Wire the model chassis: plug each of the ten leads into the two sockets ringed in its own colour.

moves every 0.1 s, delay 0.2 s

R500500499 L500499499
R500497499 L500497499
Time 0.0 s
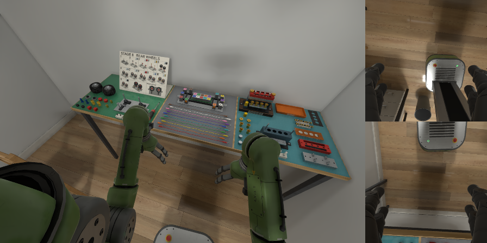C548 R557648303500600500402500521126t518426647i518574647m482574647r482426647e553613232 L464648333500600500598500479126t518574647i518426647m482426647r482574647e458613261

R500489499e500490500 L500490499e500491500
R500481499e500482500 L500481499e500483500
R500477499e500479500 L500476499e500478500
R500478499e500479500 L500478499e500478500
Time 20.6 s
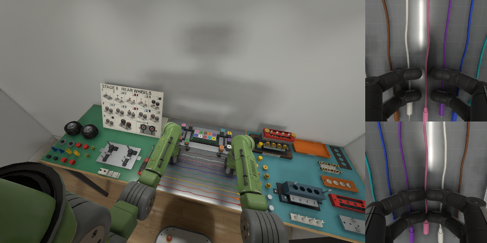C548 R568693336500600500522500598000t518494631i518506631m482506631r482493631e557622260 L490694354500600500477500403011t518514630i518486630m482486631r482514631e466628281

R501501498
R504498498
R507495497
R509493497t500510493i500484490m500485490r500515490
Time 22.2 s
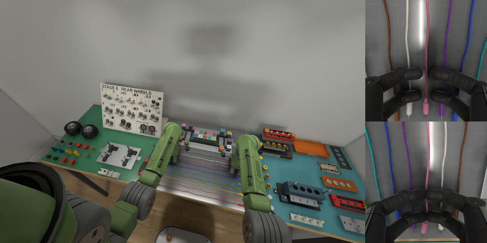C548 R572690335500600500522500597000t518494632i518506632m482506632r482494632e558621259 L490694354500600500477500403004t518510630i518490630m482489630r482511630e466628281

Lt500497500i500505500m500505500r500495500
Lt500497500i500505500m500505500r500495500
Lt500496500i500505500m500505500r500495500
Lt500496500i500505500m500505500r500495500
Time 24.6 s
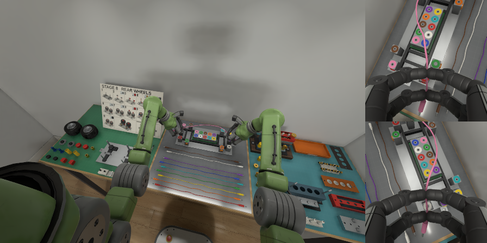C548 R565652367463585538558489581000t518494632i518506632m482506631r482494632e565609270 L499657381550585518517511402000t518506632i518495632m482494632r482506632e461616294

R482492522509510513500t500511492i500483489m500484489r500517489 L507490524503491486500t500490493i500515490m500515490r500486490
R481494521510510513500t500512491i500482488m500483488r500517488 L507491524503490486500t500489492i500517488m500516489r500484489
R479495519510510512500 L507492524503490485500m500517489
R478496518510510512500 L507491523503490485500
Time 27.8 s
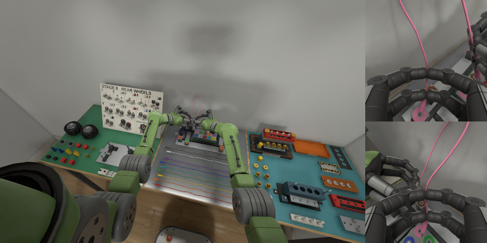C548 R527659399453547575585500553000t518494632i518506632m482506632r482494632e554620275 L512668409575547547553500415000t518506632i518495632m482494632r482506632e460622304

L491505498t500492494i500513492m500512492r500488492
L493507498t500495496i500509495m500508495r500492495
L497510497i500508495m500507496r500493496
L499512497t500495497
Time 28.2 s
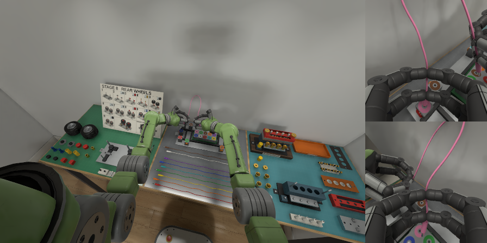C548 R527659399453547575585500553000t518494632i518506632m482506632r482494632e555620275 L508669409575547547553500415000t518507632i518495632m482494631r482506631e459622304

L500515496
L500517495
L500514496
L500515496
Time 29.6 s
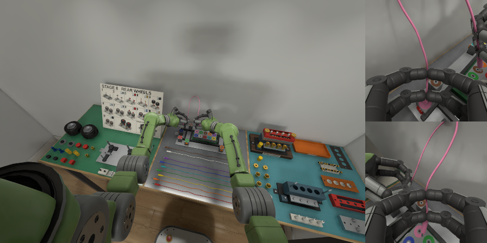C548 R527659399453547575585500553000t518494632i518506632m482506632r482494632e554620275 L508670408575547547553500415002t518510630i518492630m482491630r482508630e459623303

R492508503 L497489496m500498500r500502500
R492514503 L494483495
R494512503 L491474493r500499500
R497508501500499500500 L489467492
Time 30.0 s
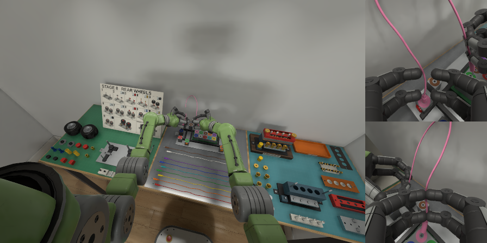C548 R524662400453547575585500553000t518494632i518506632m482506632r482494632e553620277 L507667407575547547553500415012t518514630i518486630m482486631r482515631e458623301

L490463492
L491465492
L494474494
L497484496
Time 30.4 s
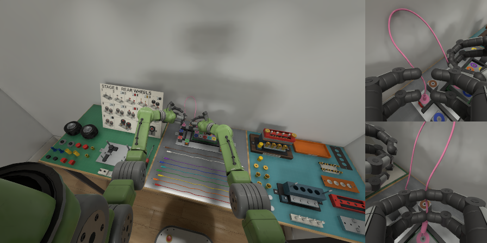C548 R523665401453547574584500554000t518494632i518506632m482506632r482494632e553621278 L503653404575547547553500415012t518514630i518486630m482486631r482514631e456622297

L499492498
hold
hold
L500499499
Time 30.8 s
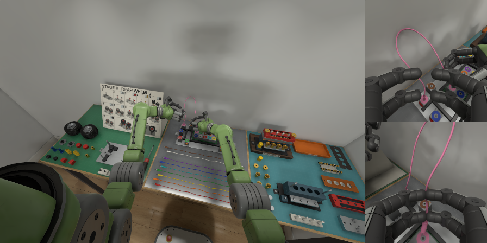C548 R523665401453547574584500554000t518494632i518506632m482506632r482494632e553621278 L501647404575547547553500415012t518514630i518486630m482486631r482514631e456621297

hold
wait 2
R501499498
hold
hold
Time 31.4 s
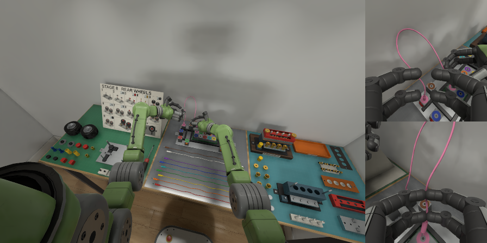C548 R523665401453547574584500554000t518494632i518506632m482506632r482494632e553621278 L501647404575547547553500415012t518514630i518486630m482486631r482514631e456621297

hold
R501502499
R501506499
R501506499
R501505498
R501504498
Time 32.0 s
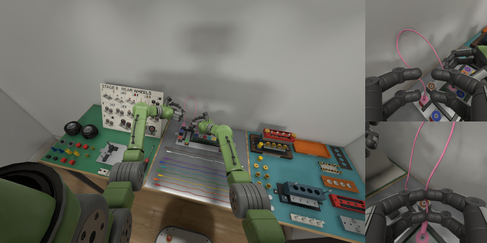C548 R523667401453547574584500554000t518494632i518506632m482506632r482494632e553621279 L501647404575547547553500415012t518514630i518486630m482486631r482514631e456621297

R500502497
R500501494
R501501490t500507495i500489493m500489493r500511493e500500498 Le500504502
R501501489t500508494i500487492m500488492r500513492
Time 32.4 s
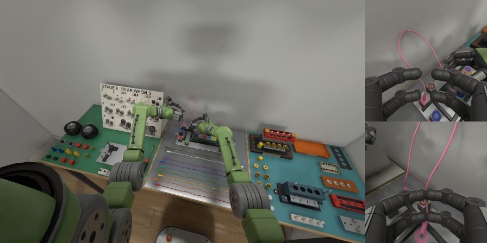C548 R523668401453547575584500554000t518494632i518506632m482506632r482494632e553622278 L501647404575547547553500415012t518514630i518486630m482486631r482514631e456621297

R501503488t500507495i500490494m500491494r500510494
R501505490t500505496i500492495m500493495r500508495
R501508492
R501511494
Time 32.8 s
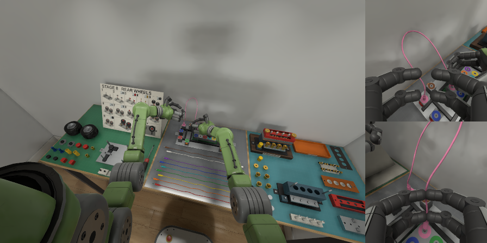C548 R524667398453547575585500553000t518494632i518506632m482507632r482494632e554622275 L501647404575547547553500415012t518514630i518486630m482486631r482514631e456622297

R501514496m500492496r500507496
R500516496
R500519495
R500519495
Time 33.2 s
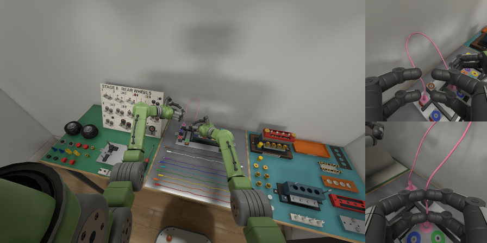C548 R524669397453546575585500553000t518494632i518506632m482507631r482494631e554623275 L501647404575547547553500415012t518514630i518486630m482486631r482514631e456622298

R501515497
hold
hold
R500509496i500493496e500506497 L499500493500500501500e500499500
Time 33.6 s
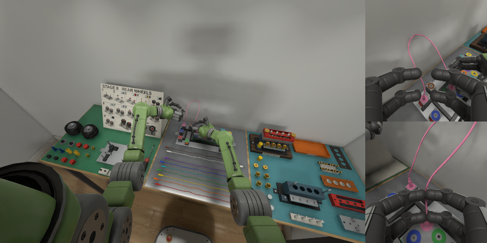C548 R524670397453546575585500553000t518494632i518506632m482507631r482493630e554623276 L501647404575547547553500415012t518514630i518486630m482486631r482514631e456622299

R500504496t500502497i500496497m500496498r500505498 L497501485500501502500e499504486
R500500496t500497498i500503498m500502499r500498499 L496501475500503504500e499508481
R500498497t500493499i500507499m500506500r500493500 L495500469499505506500
R500497497500500500500t500493500i500509500m500507500r500492500 L494500469498506509500
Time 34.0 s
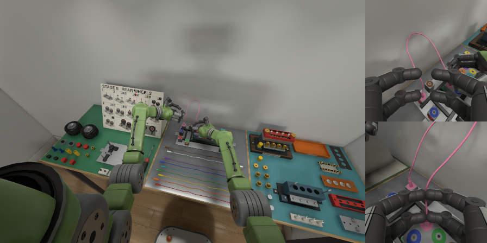C548 R524670396453547575585500553000t518493631i518506631m482507631r482493631e554624274 L500648399574549546552501415012t518514630i518486630m482486631r482514631e456624292

R501495497i500506500m500507500 L495501473498507510500
R503487494i500503500m500503500r500497500 L496501476498507510500
R506478491 L497502477498507511500
R508465487 L497502478498507511500
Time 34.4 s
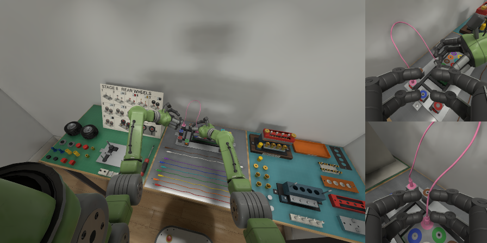C548 R524669395453548574584500554011t518486631i518514630m482514630r482486631e554624272 L497649387571559539544505410012t518514630i518486630m482486631r482514631e456624286

R510457482 L497503478498507511500
R511461471499498498500 L497503478498508511500
R510472460497496495500 L498503478498508510500
R509484457494494492500 L497504478498507510500
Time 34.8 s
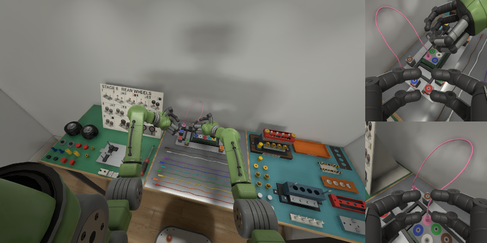C548 R528654389453548574584500554012t518486631i518514630m482515630r482485630e555621263 L496651378564571530534510406012t518514630i518486630m482486631r482514631e457623283

R508494459492492489500 L497505478498507510500
R507499462491490488500r500501500 L497506479498507511500
R507502464490490488500 L497506480498507511500
R509504465490490487500 L496506479498507510500
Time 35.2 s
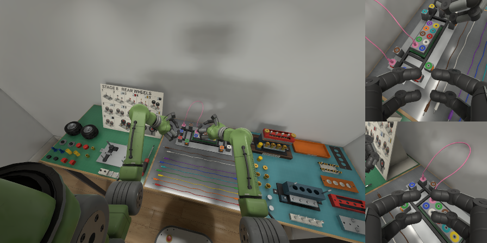C548 R531649371454560565579494561012t518486631i518514630m482515630r482485630e555619253 L494653369555581522522511403012t518514630i518486630m482486631r482514631e458622280

R510504465490489487500e500495493 L496507479498507510500
R511505465490489487500e500500495 L497507479498507511500
R512505466490490487500e500501496 L497508478498507511500
R514507467490490487500e500502497 L496509479498507511500
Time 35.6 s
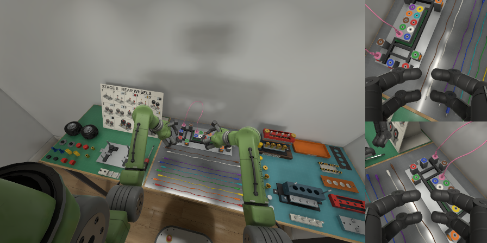C548 R535651356458576549567490573012t518486631i518514630m482515630r482486630e555617249 L492657359544589514510511401012t518514630i518486630m482486631r482514631e459622276

R516507468490490487500e500501497 L496510480498507510500
R518508468490490487500e500500497 L497510480498507510500
R518508469490490488500e500501497 L497511480498507511500
R519510469490490487500e500501497 L496512481498507511500
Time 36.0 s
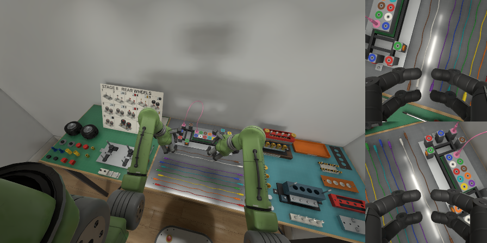C548 R542654341468589533554489583012t518486631i518514630m482515630r482486630e555617246 L490661351530595508498509400012t518514630i518486630m482486631r482514631e460622272

R520513470490490487500e499500496 L496513481498507510500
R519516472490490487500e499499495 L497514481498507510500
R518521472490490487500e499503494 L496517481498507510500e501501495
R517526473491491488500 L496520481499506510500
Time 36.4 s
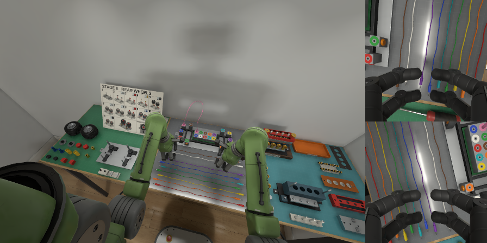C548 R550658330480596518541491591012t518486631i518514630m482515630r482486630e555617244 L488665344517598504487506401012t518514630i518486630m482486631r482514631e460623269

R517532474492492489500e499504495 L496523479499505509500e498512486
R515537476494494492500 L496525480499504506500
R513539480497496495500 L496527483499502503500
R509530486 L497521488500501501500
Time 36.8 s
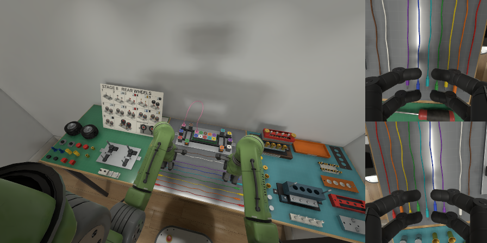C548 R559671317497600502526499596012t518486631i518514630m482515630r482486630e554620239 L486675334502600500477501403012t518514630i518486630m482486631r482514631e460627261

R505520492 L498513493
R502510496 L499506497
hold
hold
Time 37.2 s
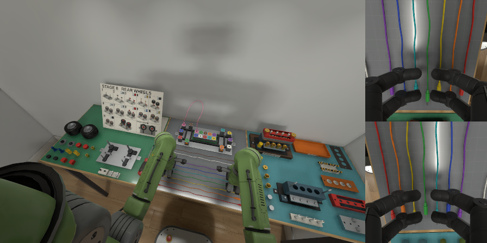C548 R563683312500600500524500597012t518486631i518514630m482515630r482486630e554624235 L485683330500600500475500403012t518514630i518486630m482486631r482514631e459630258

L500500499
hold
hold
hold
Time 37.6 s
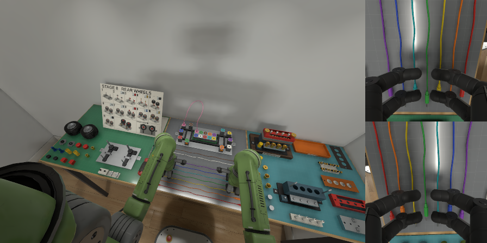C548 R563683312500600501524499597012t518486631i518514630m482515630r482486630e554624235 L485683330500600500476500403012t518514630i518486630m482486631r482514631e459630258

R499500500 L500499499
hold
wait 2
R500510498500499500500 L499510499500499500500
R500520498 L499520498
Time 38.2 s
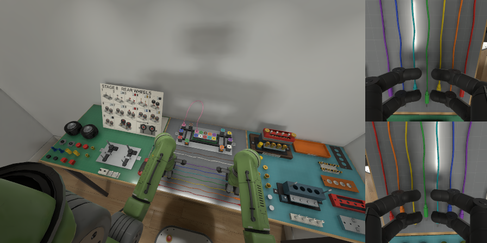C548 R562683312500600501524499597012t518486631i518514630m482515630r482486630e554624235 L485683330500600500476500403012t518514630i518486630m482486631r482514631e459630258

R500521498500499500500 L499521498
R500516499 L499516499500499500500
R500512499 L499511499
R500508499 L499507498
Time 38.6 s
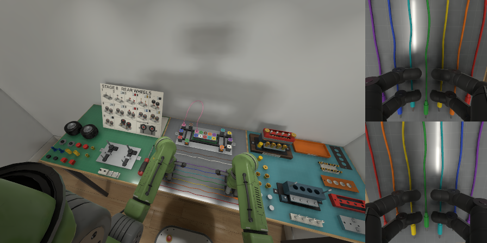C548 R562691312500600500523500597012t518486631i518514630m482515630r482486630e554626235 L484692330500600500477500403012t518514630i518486630m482486631r482514631e458632258

L500503499
hold
Lm500501500
hold
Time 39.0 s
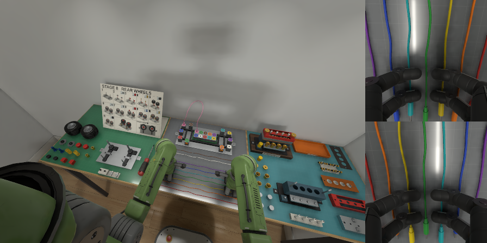C548 R563693312500600501523499597012t518486630i518514630m482514630r482486630e554627235 L484694330500600500477500403012t518514630i518486630m482486630r482514631e458632258

Rm500499500 Lr500501500
R499502499r500499500
hold
R500503499
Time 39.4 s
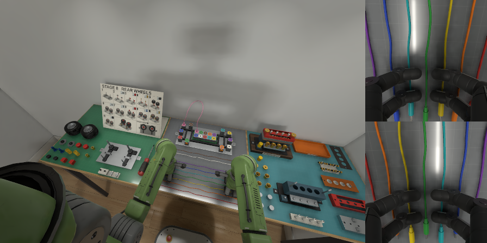C548 R563693312500600501523499597012t518486630i518514630m482514630r482486630e554627235 L484694330500600500477500403012t518514630i518486630m482486630r482514630e458632258

Ri500499501
Rm500500501r500500501
Ri500500501 Lm500500501
hold
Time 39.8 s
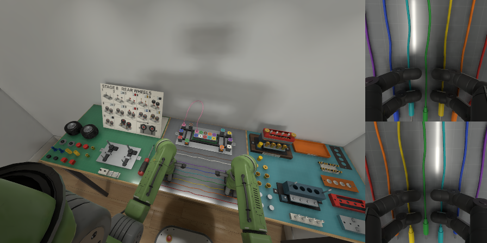C548 R563693312500600501523499597012t518486630i518514630m482514630r482486630e554627236 L485694330500600500477500403012t518514630i518486630m482486630r482514630e459633258

Rr500500501
L500501499r500500501
L500502499
Rt500501501 Lm500499501
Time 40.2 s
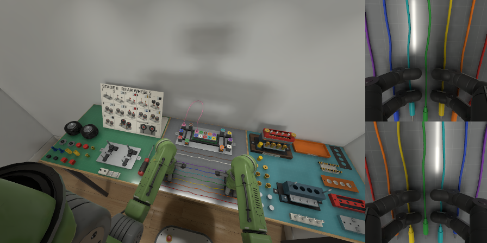C548 R563693312500600501523499597012t518486630i518514630m482513630r482486630e554627236 L485694330500600500477500403012t518514630i518486630m482486631r482514630e458633258

Rm500501501
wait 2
Rt500505500i500495500m500495500r500505500
hold
Ri500495500m500495500r500505500
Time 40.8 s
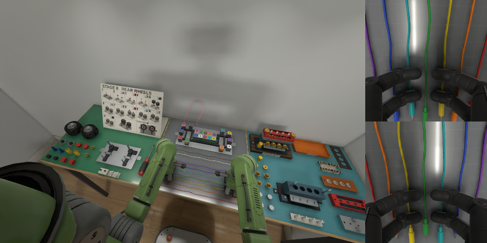C548 R563693313500600501523499597011t518487631i518514631m482514631r482486631e554627236 L485694330500600500477500403012t518514630i518486630m482486631r482514631e458633258

R499503498t500503500i500495500m500495500r500505500
Rt500503500i500495500m500495500r500505500
Ri500495500m500495500
Rt500503500i500495500m500495500r500505500
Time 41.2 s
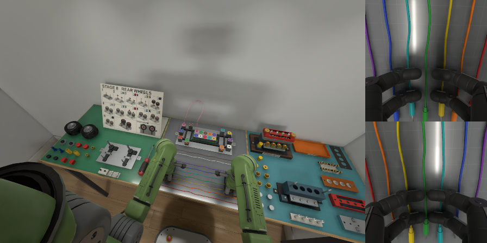C548 R563693312500600501523499597001t518492630i518509630m482509630r482491630e554627236 L484694330500600500477500403012t518514630i518486630m482486631r482514631e458633258

Rt500504500i500495500m500495500r500501500
Rt500505500i500494500m500494500
Rt500502498i500495497m500495497r500505497
Rt500507495i500489493m500490493r500512493
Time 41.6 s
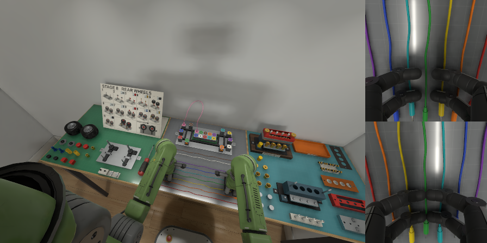C548 R563693313500600501523499597000t518493632i518506632m482506632r482492632e554627236 L485694330500600500477500403012t518514630i518486630m482486631r482514631e458633258

Rt500510492i500484489m500485489r500518489
R501502498t500511492i500483488m500484488r500518488
R504498497m500484489r500517489
R508495497i500483489 Lm500499500
